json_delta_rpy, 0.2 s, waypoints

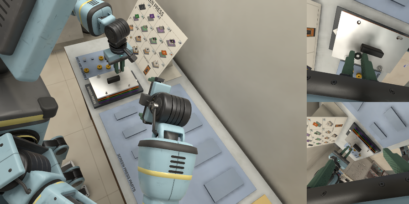R 458 -225 1100, 19 66 -73, -61 -51 -61, 110. L 502 43 959, 0 0 -100, -100 2 0, 16. Base. Camera 219 -501 1631, 39 39 -83, 81 -58 10

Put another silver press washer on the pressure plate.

{"right": {"position": {"x": -0.1, "y": -0.1, "z": 0.5}}, "left": {"position": {"x": 7.5, "y": -41.3, "z": 7.0}, "rotation": {"roll": -0.2, "pitch": -0.2, "yaw": 0.0}, "grip": 0.13}, "base": {"forward": -0.2, "left": 0.1, "turn_left": 0.0}}
